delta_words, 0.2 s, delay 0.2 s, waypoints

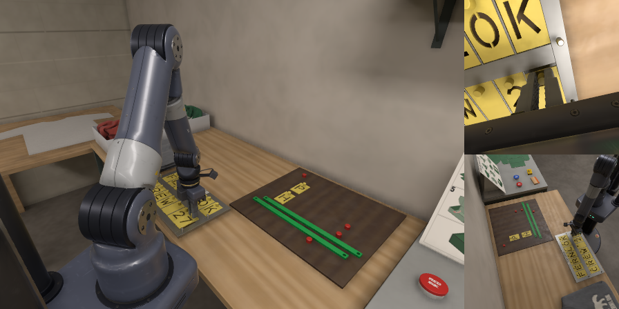R -144 589 722, 1 100 -1, 64 -1 -77, 11. Base. Camera 625, -1 45 89, 100 1 0

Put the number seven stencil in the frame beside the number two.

R right 1 down 1 away 1 cw 1 tipleft 1 close 4 B499500500
